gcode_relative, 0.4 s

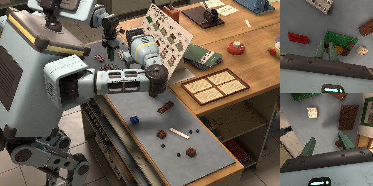R 462 -136 909, 0 0 -100, 99 -10 0, 71. L 471 105 863, -8 -5 -100, -7 -100 6, 14. Base. Camera -414 -1357 1993, 46 62 -63, 80 -60 0

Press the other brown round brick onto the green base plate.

T1 G91 G1 X-0.1 Y-15.6 Z-9.1 A0.1 B-0.1 C-10.3 S71.3
T2 G91 G1 X4.5 Y-13.6 Z-15.9 A-1.2 B1.4 C-2.6 S0.4
